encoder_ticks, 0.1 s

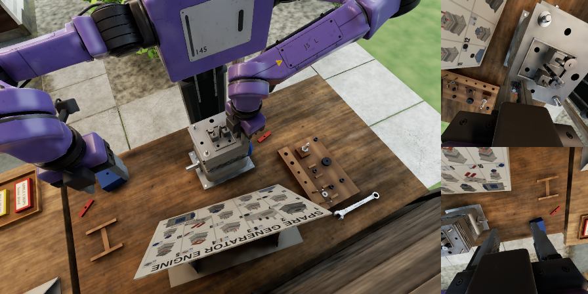R joints 133 87 68 119 -27 -136 85, 390 -383 1126, 0 0 -100, -1 -100 0, 60. L joints 109 11 75 106 -48 -89 37, 371 -50 1013, 0 0 -100, -98 -18 0, 16. Torso joints 796. Base. Camera 627 -217 1539, -43 16 -89, 43 90 -4
3561,3039,2816,3405,1742,501,3017,60,3292,2178,2905,3259,1502,1032,2471,16,796,0,0,2048

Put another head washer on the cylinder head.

3560,3039,2816,3405,1742,501,3017,60,3292,2180,2905,3261,1502,1033,2470,31,796,0,0,2048
